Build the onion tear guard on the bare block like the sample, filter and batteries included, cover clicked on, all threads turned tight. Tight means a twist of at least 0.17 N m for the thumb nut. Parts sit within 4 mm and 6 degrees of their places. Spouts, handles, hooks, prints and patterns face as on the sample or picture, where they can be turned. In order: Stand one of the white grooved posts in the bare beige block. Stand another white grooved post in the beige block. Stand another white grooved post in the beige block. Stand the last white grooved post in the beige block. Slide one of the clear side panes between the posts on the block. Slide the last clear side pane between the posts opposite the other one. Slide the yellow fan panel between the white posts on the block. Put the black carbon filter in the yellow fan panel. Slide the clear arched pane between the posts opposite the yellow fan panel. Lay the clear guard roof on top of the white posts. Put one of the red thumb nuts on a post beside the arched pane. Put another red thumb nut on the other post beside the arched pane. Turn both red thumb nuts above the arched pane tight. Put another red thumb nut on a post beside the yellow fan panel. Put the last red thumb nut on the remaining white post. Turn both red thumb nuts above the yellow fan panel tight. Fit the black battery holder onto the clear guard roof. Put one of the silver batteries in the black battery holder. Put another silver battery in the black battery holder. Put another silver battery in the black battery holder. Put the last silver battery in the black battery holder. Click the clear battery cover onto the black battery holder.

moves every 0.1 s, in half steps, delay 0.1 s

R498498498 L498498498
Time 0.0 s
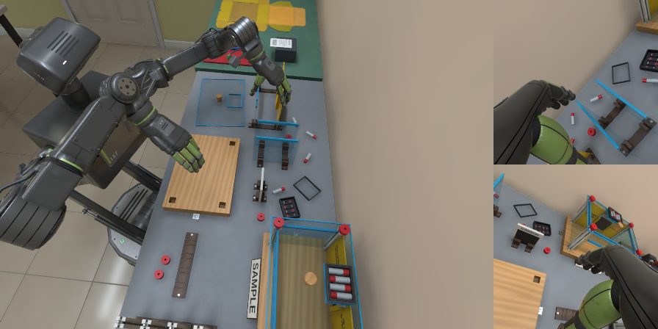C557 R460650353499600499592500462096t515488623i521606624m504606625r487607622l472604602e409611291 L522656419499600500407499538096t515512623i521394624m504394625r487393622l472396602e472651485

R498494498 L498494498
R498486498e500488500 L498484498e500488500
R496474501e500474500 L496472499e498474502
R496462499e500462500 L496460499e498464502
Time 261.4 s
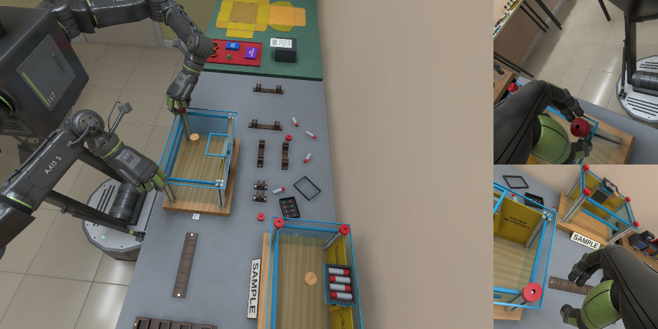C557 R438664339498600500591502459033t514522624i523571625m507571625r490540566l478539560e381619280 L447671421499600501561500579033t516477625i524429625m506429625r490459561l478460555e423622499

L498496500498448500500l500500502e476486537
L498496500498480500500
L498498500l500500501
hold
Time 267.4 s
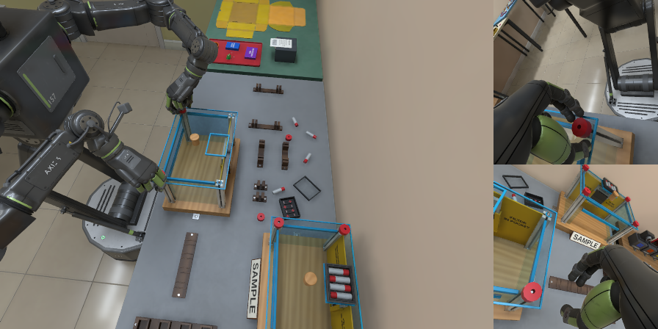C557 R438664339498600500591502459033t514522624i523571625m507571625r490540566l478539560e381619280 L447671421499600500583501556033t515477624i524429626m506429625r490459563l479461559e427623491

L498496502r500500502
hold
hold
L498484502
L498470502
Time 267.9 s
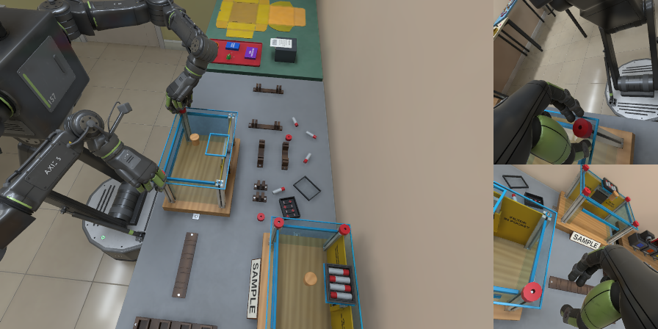C557 R438664339498600500591502459033t514522624i523571625m507571625r490540566l478539560e381619280 L447670421499600500583501556033t515477624i524429626m506429625r490459565l479461559e427623491

L498460502
L498456502
L498464502
L498474500
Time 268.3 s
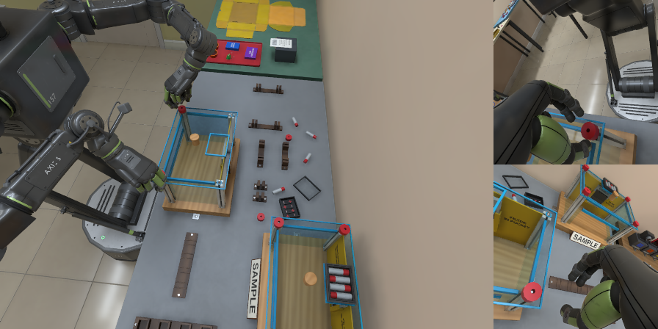C557 R438664339498600500591502459033t514522624i523571625m507571625r490540566l478539560e381619280 L447663421499600500583501556033t515477624i524429626m506429625r490459566l479461559e427620491

hold
L498494502
hold
hold
hold
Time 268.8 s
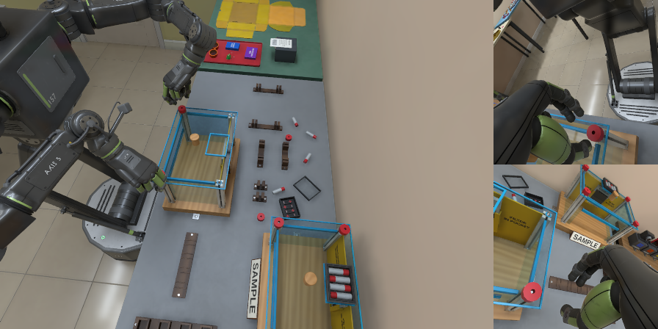C557 R438664339498600500591502459033t514522624i523571625m507571625r490540566l478539560e381619280 L447659421499600500583501556033t515477624i524429626m506429625r490459566l479461559e427619491

B506500500
B516500500
B527501500
B536501500
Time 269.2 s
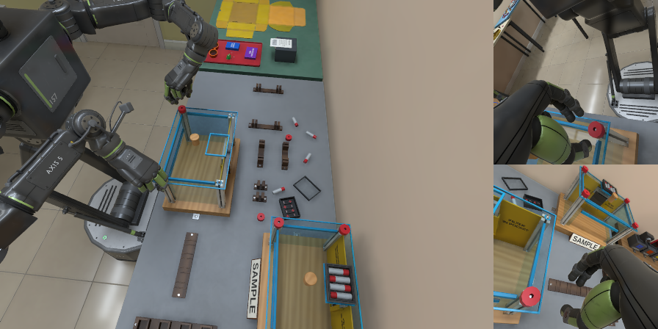C557 R441663338499600500591501459033t514522624i523571625m507571625r490540566l478539560e384619280 L450659420500600500583500556033t515477624i524429626m506429625r490459566l479461559e430619490

L510504502 B544501500
B549501500
B550501500
B549501500
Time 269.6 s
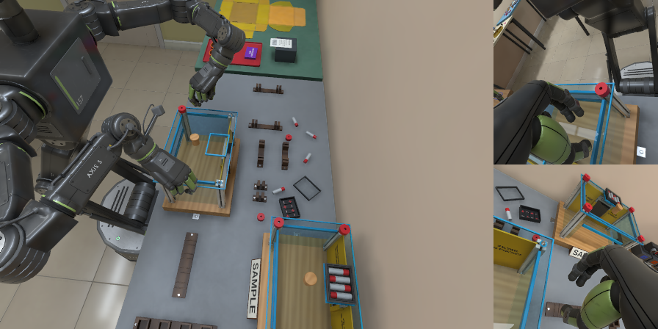C557 R461664337498600500591502459033t514522624i523571625m507571625r490540566l478539560e401619279 L471660419499600500583501556033t515477624i524429626m506429625r490459566l479461559e447619489

B546501499
B539501499
B531500500
B521500500
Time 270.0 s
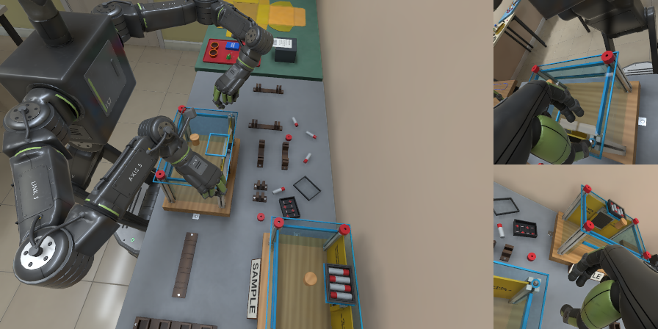C557 R480664336498600500591502459033t514522624i523571625m507571625r490540566l478539560e420619277 L489660417499600500583501556033t515477624i524429626m506429625r490459566l479461559e467619488

B509500500
hold
hold
hold
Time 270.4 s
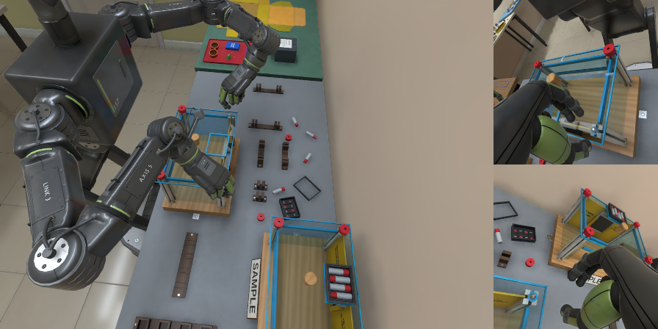C557 R483664335498600500591501459033t514522624i523571625m507571625r490540566l478539560e426619277 L492659417499600500583501556033t515477624i524429626m506429625r490459566l479461559e472619488

hold
hold
hold
hold
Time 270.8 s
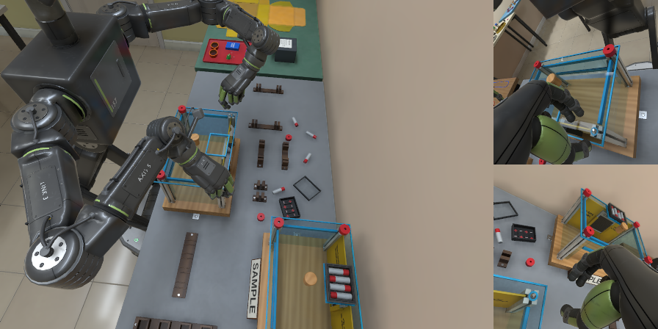C557 R484664335498600500591502459033t514522624i523571625m507571625r490540566l478539560e426619277 L493660417499600500583501556033t515477624i524429626m506429625r490459566l479461559e472619487

hold
hold
R496494497500492500500 L506504503500492500500t500503500i500496500m500497500
R495490491500482498500 L517512505500482500500t500512500i500488500m500488500
